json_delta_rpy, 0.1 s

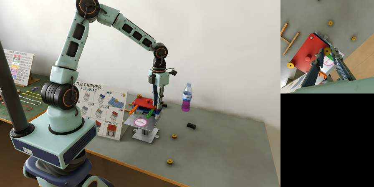R 366 -303 238, 0 -1 -100, -58 -82 1, 24. Base. Camera -457 -562 743, 81 35 -46, 40 -92 0

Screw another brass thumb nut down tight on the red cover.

{"arm": {"rotation": {"roll": 0.0, "pitch": 0.0, "yaw": 8.5}, "grip": 0.26}}
